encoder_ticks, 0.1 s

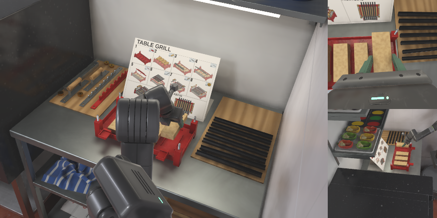R joints -10 14 100 -27 43 39, 544 -47 128, 45 -24 -86, -26 -96 13, 55. Torso joints 330. Base. Camera -440 -106 982, 78 8 -62, 15 -99 6
1938,2213,3188,1739,2539,2494,55,330,0,0,2048

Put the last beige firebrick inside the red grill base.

1936,2245,3246,1688,2462,2564,45,330,0,0,2048
